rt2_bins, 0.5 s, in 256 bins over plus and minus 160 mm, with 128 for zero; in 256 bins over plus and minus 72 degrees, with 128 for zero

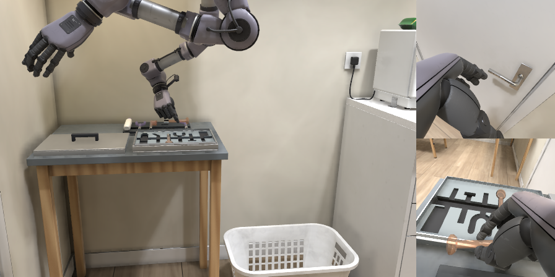R 170 -352 71, -45 -7 -89, -1 100 -8, 1, tips 15 34 124, 21 56 126, 5 45 64, -12 42 57, -28 39 52. L 370 293 369, 50 -43 -75, -49 -86 16, 96, tips 15 12 123, 26 -105 124, 5 -106 125, -16 -106 122, -40 -102 103. Base. Camera -90 1201 439, 8 -96 -28, -100 -8 1

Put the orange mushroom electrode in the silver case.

0 102 162 128 128 128 56 255 128 128 128 128 128 128 128 128 128 128 128 128 128 128 128 128 128 128 128 128 128 0 128 128 128 128 128 128 128 128 128 128 128 128 128 128 128 128 128 128
